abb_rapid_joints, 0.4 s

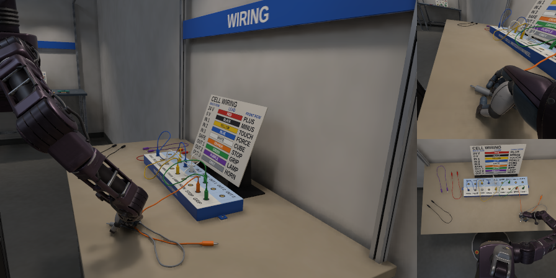R joints 30 68 -80 79 143 -46 -78, 291 -276 -1, -40 32 -86, 62 78 0, 12, tips 14 22 90, 14 57 91, 6 37 62, -9 34 55, -18 33 49. Torso joints 782. Base. Camera 169 -1108 481, 43 87 -25, 90 -44 3
MoveAbsJ [29.7,67.6,-80.3,79.2,143.0,-45.9,-77.7], vmax, fine, tool0;
g_MoveTo 12.2;
Set_thumb [14.1,21.8,90.4];
Set_index [14.3,56.5,91.4];
Set_middle [5.6,36.6,62.1];
Set_ring [-8.6,34.1,55.3];
Set_little [-18.2,33.2,49.5];
Set_torso [781.6];
Set_base [0.0,0.0,0.0];

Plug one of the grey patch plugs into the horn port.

MoveAbsJ [29.2,66.9,-80.2,78.3,143.2,-46.0,-78.3], vmax, fine, tool0;
Set_thumb [14.1,21.1,90.7];
Set_index [14.2,56.4,91.4];
Set_middle [5.2,36.6,62.6];
Set_ring [-8.7,34.0,55.1];
Set_little [-17.2,32.2,50.4];
